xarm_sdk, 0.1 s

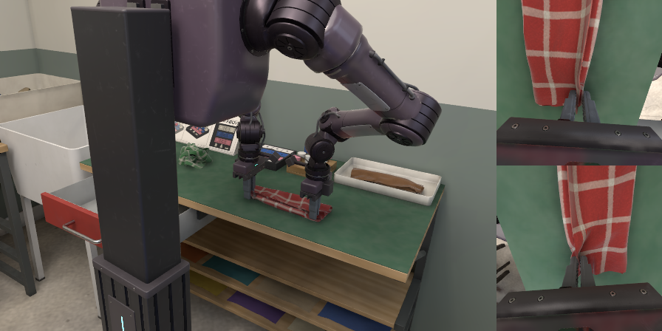R 414 -120 836, 4 0 -100, 100 4 4, 4. L 405 104 835, 4 0 -100, -100 -3 -4, 11. Base. Camera -536 -554 1404, 76 53 -38, 58 -81 2
right.set_servo_cartesian([413.6, -120.4, 835.8, 177.6, -0.1, 92.5])
right.set_gripper_position(32)
left.set_servo_cartesian([404.7, 103.9, 835.2, -177.7, 0.0, -88.1])
left.set_gripper_position(84)
base.move(0.0, 0.0, 0.0)

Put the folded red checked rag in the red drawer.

right.set_servo_cartesian([416.1, -121.1, 837.9, 177.5, 0.1, 92.4])
right.set_gripper_position(45)
left.set_servo_cartesian([407.8, 105.2, 837.4, -177.4, 0.1, -88.0])
left.set_gripper_position(43)
base.move(0.0, 0.1, 0.0)
